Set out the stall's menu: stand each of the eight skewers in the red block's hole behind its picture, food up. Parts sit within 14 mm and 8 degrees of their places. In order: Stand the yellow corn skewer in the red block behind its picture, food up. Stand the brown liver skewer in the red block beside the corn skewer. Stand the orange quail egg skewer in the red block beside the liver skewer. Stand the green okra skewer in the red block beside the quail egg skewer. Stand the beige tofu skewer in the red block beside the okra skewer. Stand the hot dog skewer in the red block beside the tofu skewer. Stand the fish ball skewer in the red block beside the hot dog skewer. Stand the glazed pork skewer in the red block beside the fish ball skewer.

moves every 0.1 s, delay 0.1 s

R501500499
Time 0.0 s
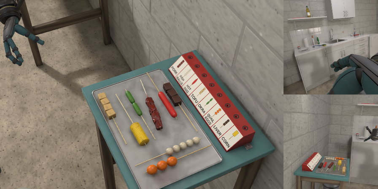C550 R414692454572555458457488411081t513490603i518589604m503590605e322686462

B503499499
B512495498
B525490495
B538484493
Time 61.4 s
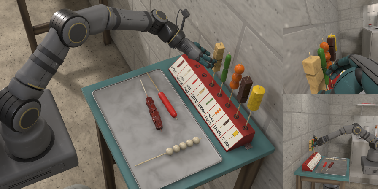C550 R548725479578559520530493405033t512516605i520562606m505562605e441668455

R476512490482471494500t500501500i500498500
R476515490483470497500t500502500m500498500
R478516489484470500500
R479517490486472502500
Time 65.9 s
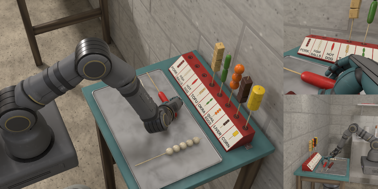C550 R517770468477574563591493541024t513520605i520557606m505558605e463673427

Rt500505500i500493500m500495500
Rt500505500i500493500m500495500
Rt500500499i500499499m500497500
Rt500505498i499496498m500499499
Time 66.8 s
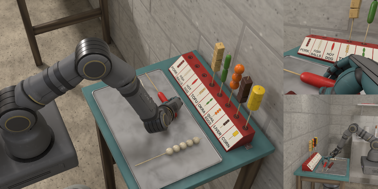C550 R517770468477574563591493541017t513523604i520552606m506554605e463673427

hold
R500489500
R501477501499499499500
R502459504497499493500
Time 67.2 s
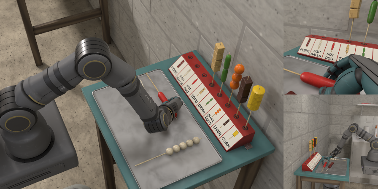C550 R517769468477574563591493541017t513523605i520552606m506554605e462671426

R504445509493498486500
R506436515487497475500
R508433520481496467500
R511434525475495462500
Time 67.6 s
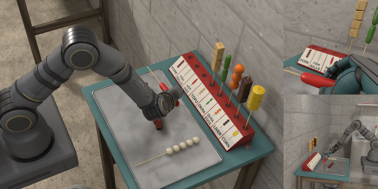C550 R519752471489582556588482544017t513523605i520552606m506554605e450658427

R515435529471495462500
R519438533467496464500
R522441534465496466500
R526447535463495469500
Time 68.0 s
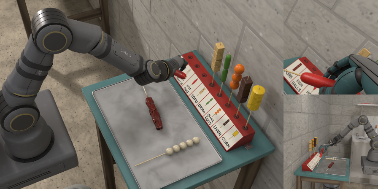C550 R526730480528593522572464560017t513523605i520552606m506554605e436650430

R529454534460493472500
R532462532459491475500
R535470528458490477500
R538478522461489480500
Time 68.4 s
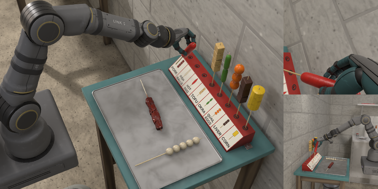C550 R535718489552585490558474577017t513523605i520552606m506554605e437652436

R539486516466490484500
R536495510477493490500
R530500505487496495500
R520502501
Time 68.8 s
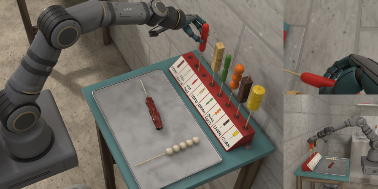C550 R548714494567567468547496588017t513523605i520552606m506554605e446660439

hold
hold
hold
hold
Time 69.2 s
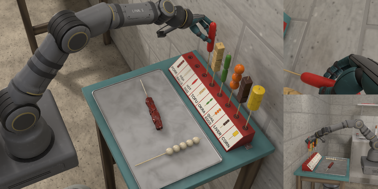C550 R551714494567566467546497589017t513523605i520552606m506554605e448662439

R500504500501500502500
R500506500501500504500
R500508500
R500507500
R500506500
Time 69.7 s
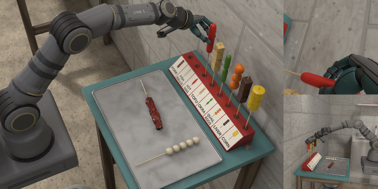C550 R551716494565569468546498589017t513523605i520552606m506554605e449662439

R500506499
hold
hold
hold
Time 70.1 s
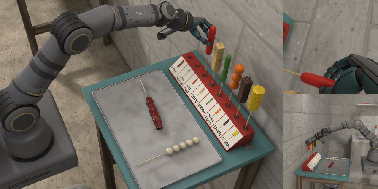C550 R550718494565569468546498589017t513523605i520552606m506554605e449663439

hold
R500504500
R500509500
R500516500
R500519500
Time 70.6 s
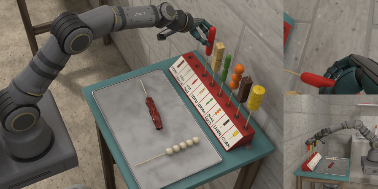C550 R550719494565569468546498589017t513523605i520552606m506554605e449663440

R501519499
R500517499
R500512499
R500509499t501505499i499497499m500498500
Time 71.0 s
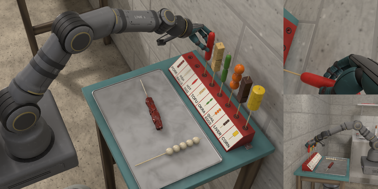C550 R551725494565569468546498589017t513523605i520552606m506554605e449665443

Rt500502500i500499500m500499500
Rt500499500i500501500m500501500
Rt500499500i500501500
Rt500498500i500502500m500502500
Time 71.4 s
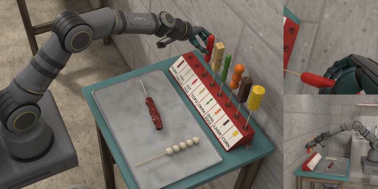C550 R550727494565569468546498589020t512521605i520554606m506555605e449665443

Rt500498500i500503500m500503500
Rt500495500i500507500m500505500
Rt500497500
hold
hold
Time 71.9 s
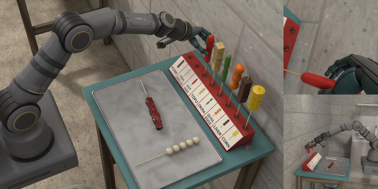C550 R551727494565569468546498589030t512518605i520560606m506560605e449665443

hold
hold
hold
hold
R493498501
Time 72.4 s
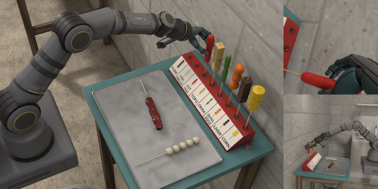C550 R551727494565569468546498589030t512518605i520561606m506560605e449665443

R485496501500499500500
R475497497500495501500
R469500487501489502500
R467507470501480504500
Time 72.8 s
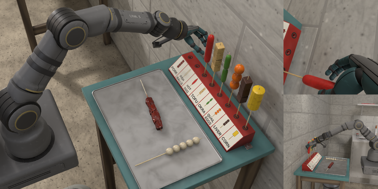C550 R544726494566569471542498591030t512518605i520561606m506560605e444661443

R467512455502473505500
R471518440501469506500
R474522432501469507500t500499500m500501500
R480526425499470508500
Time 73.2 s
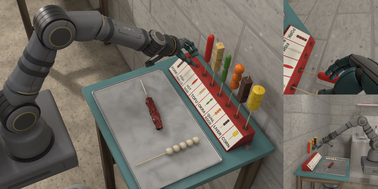C550 R535731478568573493513498599030t512518605i520561606m506561605e441653431

R486528422499472509500
R492530419498474509500
R497532419498476509500
R501534420497477510500
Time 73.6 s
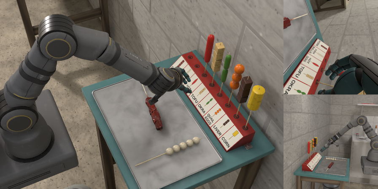C550 R531740455561578511483499599031t512517605i520561606m506561605e447655423

R503537423496478510500
R503539431496481510500
R501539441497484508500
R499535458498490506500
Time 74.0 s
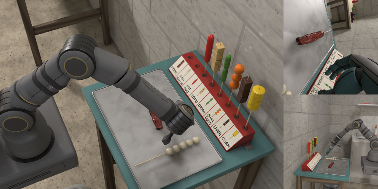C550 R531754430548585521460500592031t512517605i520561606m506561605e459666416

R497528473
R498518487
hold
hold
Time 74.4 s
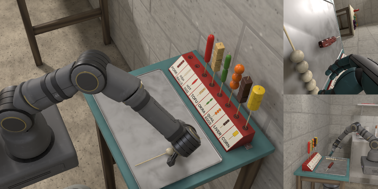C550 R531760425545586522458500591031t512517605i520561606m506561605e464671413

R500500500
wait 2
R497505498
R495511497
R492519496
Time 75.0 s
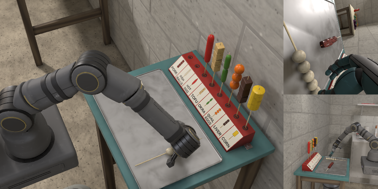C550 R530761425546586521458500591031t512517605i520561606m506561605e464672413

R491523496
R492523496
R493519497
R496512498
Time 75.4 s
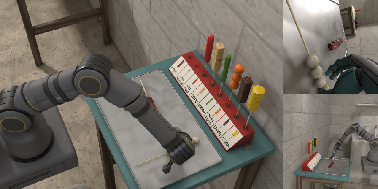C550 R527768424546586521458500591031t512517605i520561606m506561605e465674412

hold
R499502500
Rt501504500i500496500m500497500
Rt501506500i500494500m500495500
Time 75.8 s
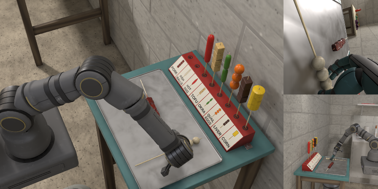C550 R527770423546586521458500591030t512518605i520560606m506561605e466675412

Rt500506500i500493500
R500500500t500505500i500493500m500495500
Rt500500499i500493500m500495500
Rt500502499i499497499m500499500
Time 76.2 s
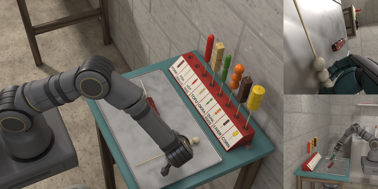C550 R527770423546586521458500591020t512521605i521553606m506555606e466675412

Rt501507498i499497498m500499499
Rt501510498
hold
Rt501507499i499496499m499498499
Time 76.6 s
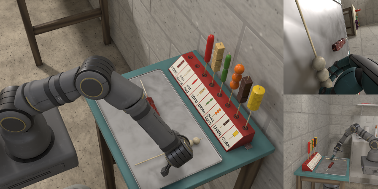C550 R527770423546586521458500591019t513523604i520554605m506556605e466675412

Rm499497499
hold
hold
R502490503
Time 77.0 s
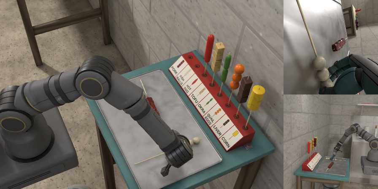C550 R527770423546586521458500591019t513523604i520554605m505556605e466675412

R504480507500500499500
R505464517501499495500
R504454527503499489500
R502448538506499478500
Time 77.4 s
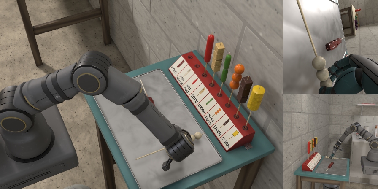C550 R528759429551583523457501590019t513523604i520554605m505556605e462669414

R500448546509500468500
R498450551511502462500t499506498
R497453555512504461500
R497456557512507464500
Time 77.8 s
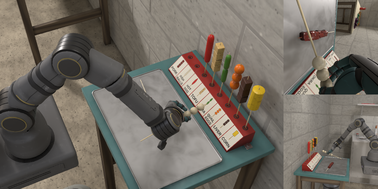C550 R529744443576558529460507591019t512523604i520554605m505556605e451657415

R498460558511508466500
R500463558510510469500
R502466557509512470500
R503468558508513472500
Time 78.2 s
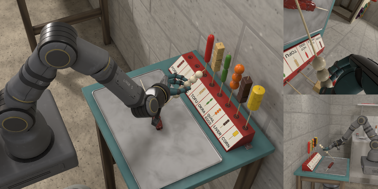C550 R529730462594524525472508596019t512523604i520553605m505556605e445653419

R504470558508515473500
R507472559507517473500
R509475560506520473500e509518541
R513478561504523472500
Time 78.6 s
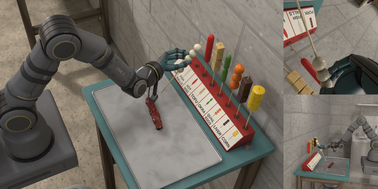C550 R531720481599493509491506599019t512523604i520553605m505556605e446656428

R516482560502526471500
R519487554500527472500
R521492546498527475500
R522497535497524480500
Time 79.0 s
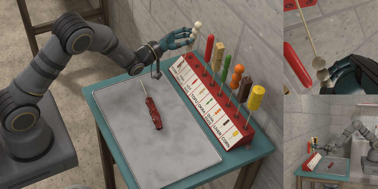C550 R537714498591464482521503598018t512523604i520553605m505556605e451668445

R522500526496520484500
R521503517497513489500t501506499
R519504510
R513503504499503497500
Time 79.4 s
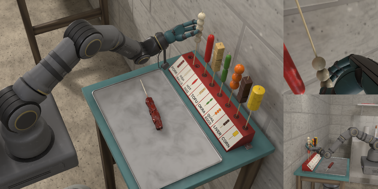C550 R544715505580450468539503592019t512523604i520553605m505556605e454682453

hold
hold
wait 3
R501499499
R501499498
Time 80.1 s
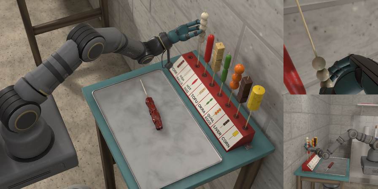C550 R545715505580449467539503592019t512523604i520553605m505556605e455684454

hold
hold
R501499499
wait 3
R500503500501500501500
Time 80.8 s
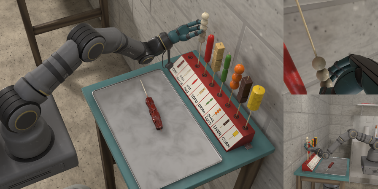C550 R545715505580449467539503592019t512523604i520553605m505556605e455684454

R500506501
R500510501
R500511501
R501508500
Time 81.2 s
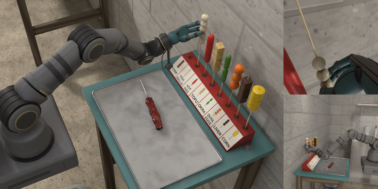C550 R545717505580450467539502592019t512523604i520553605m505556605e455686454

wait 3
R500499499
hold
R500502499
R500506499
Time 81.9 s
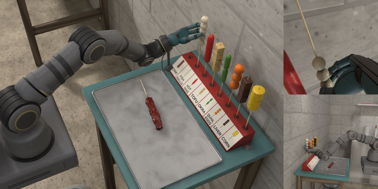C550 R545719505580450467539502592019t512523604i520553605m505556605e456687455

R500512499
R500516499
R500519499
R500519499
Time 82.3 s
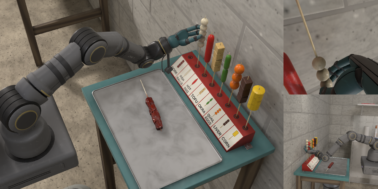C550 R545722505580450467539502592019t512523604i520553605m505556605e456690455

R500515500
R500510500
R500507499t501503500i500498500m500498500
Rt500501500i500499500m500499500
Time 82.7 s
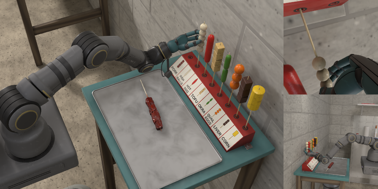C550 R545727506580450467539502592019t512523604i520553605m505556605e457694456

Rt500499500i500501500m500501500
Rt500498500i500502500m500502500
Rt500498500i500503500m500503500
Rt500497500i500503500m500503500
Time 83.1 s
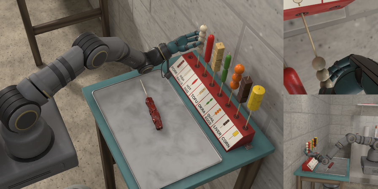C550 R545728505580450467539502592023t512521605i520556606m505558605e457694456

Rt500496500i500506500m500504500
hold
hold
Rt501499500
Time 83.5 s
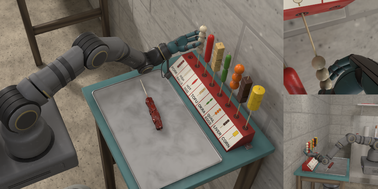C550 R545728505580450467539502592031t512518605i520561606m505561605e457694456

hold
hold
hold
hold
R492499501
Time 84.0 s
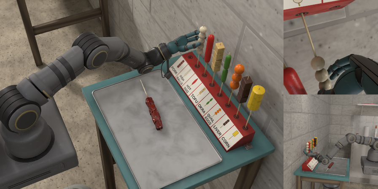C550 R545728505580450467539502592032t513517605i520562606m505562605e457694456

R484498501502498501500
R475498499510493503500
R472498494518486505500
R473499488526479508500e503475485
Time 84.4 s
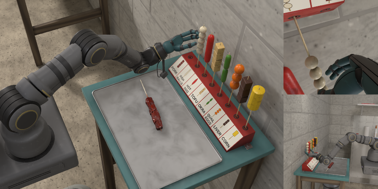C550 R539728505583455468534496594032t513517605i520562606m505562605e455689456

R475500485530474512500e506474479
R477501481532471516500
R477502478531470519500t500498500i500502500m500502500
R478503474529470523500t500497500m500503500
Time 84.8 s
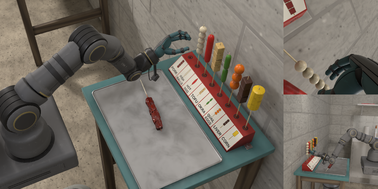C550 R531729501596477483508467594033t513517605i520562606m505562605e457680448

R478504470527471527500
R478506466523472531500
R478508462520474534500
R478510460516476537500
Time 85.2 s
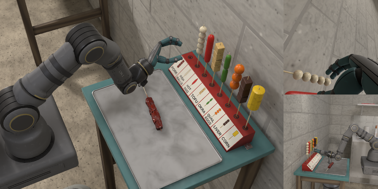C550 R524732492599509512495443582037t513515604i520564606m505564605e457670437

R480512458513480540500
R481514458510484543500
R483516459508489546500
R484518461506494547500
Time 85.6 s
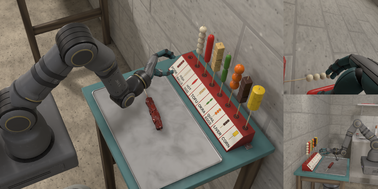C550 R517737480581547535508433573037t513514604i520564606m505564605e452660425

R486519464505499547500
R488519468504504547500
R489520471503509547500
R491520475503514546500
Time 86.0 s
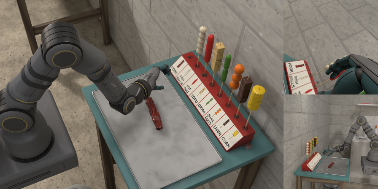C550 R511744469548579537542442569037t513514604i520564606m505565605e446653418

R492520478504518544500
R493519481505522542500
R494519484506524540500
R494520486506526536500
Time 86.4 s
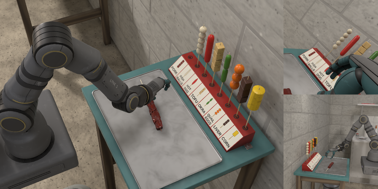C550 R507752462511593536581471551037t513514604i520564606m505565605e443651415

R495520488505525531500
R494520491504521524500
R494519493503515517500
R495513496502509509500
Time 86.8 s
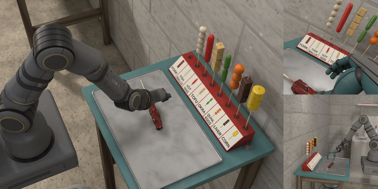C550 R505758460495592539595491531037t513514604i520564606m505565605e444652414

hold
R499502499
hold
hold
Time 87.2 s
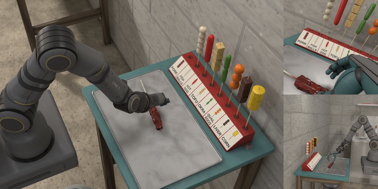C550 R504760459494591540596494528037t513514604i520564606m505565605e445653414

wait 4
R501506499
R502512498500499500500
R502521497
R502525497
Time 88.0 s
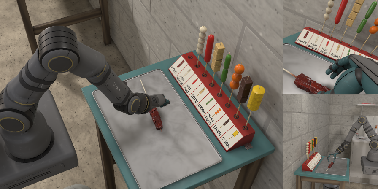C550 R504764459493591540596494528037t513514604i520564606m505565605e448655415

R501525498
R500521499
R500513500
hold
